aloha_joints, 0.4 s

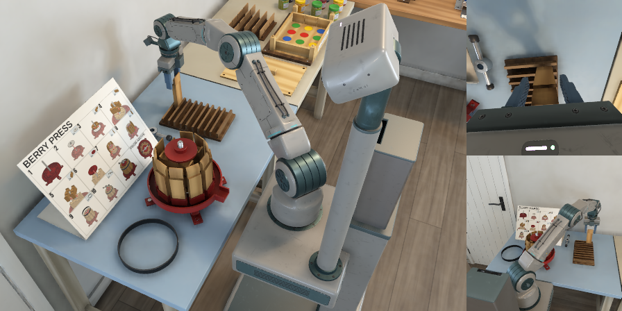R joints 38 53 19 58 -16 72 -23, 642 -320 131, 0 0 -100, 4 -100 0, 54. Torso joints 457. Base. Camera -96 795 1146, 28 -62 -73, -91 -40 0
[0.662, 0.919, 0.340, 1.011, -0.279, 1.249, -0.405, 0.49, 0.457, 0.000, 0.000, 0.000]

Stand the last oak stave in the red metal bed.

[0.662, 0.926, 0.337, 1.016, -0.280, 1.238, -0.405, 0.27, 0.457, 0.000, 0.000, 0.000]
